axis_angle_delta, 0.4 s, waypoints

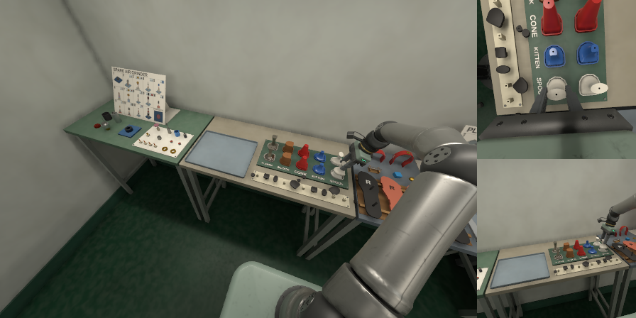R 653 -120 86, 0 28 -96, 100 -1 0, 34. Base. Camera 6 176 706, 63 22 -75, 33 -94 0

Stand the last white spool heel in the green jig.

position: -0.1 0.1 -1.3; rotation: 0.88 0.24 -0.41 0.1; gripper: 0.0
base: 0.0 0.0 0.0
